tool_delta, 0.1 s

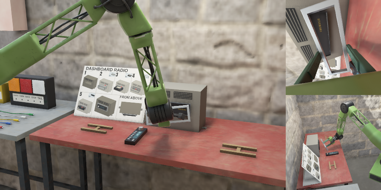R 104 453 1376, 15 37 92, 7 92 -38, 76. Base. Camera 550, 0 25 97, 100 1 0

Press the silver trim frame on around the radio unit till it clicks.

R501485520523515513487 B500500500
